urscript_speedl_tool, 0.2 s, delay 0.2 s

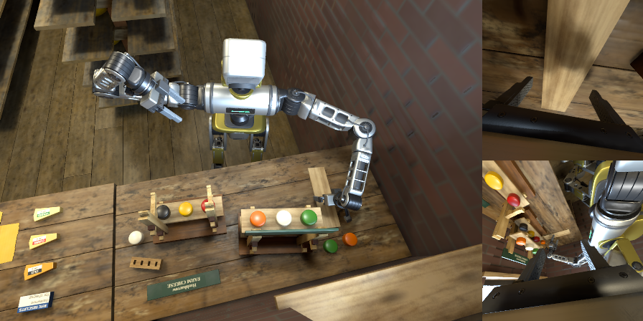R -181 637 492, 60 80 -3, 2 3 100, 69. L 454 1068 329, -4 93 37, -99 0 -11, 110. Base. Camera 1119, 4 90 43, 100 -4 0

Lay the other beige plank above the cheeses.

speedl(in_tool([0.000, 0.000, 0.000, 0.00, 0.00, 0.00]), a=5) # right
rq_move(95) # right
speedl(in_tool([0.001, 0.000, 0.073, 0.00, 0.00, 0.00]), a=5) # left
rq_move(0) # left
set_base([0.000, 0.000, 0.00])
